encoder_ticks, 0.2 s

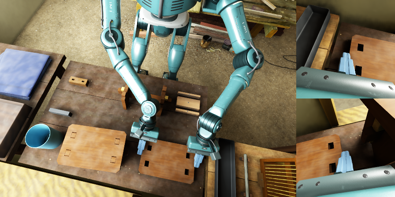R joints 72 -10 -96 36 -147 51 72, 702 34 721, 75 -5 -66, -2 -100 4, 0. L joints 63 34 -72 64 -139 50 40, 702 277 722, 66 6 -75, 3 -100 -5, 0. Torso joints 262. Base. Camera 745 57 1397, -40 -6 -92, -20 98 3
2869,1935,957,2452,374,2625,2868,0,2770,2432,1230,2771,470,2612,2504,0,262,0,0,2048

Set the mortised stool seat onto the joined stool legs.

2894,1980,962,2571,371,2674,2894,0,2776,2458,1237,2844,475,2643,2521,0,263,0,0,2048
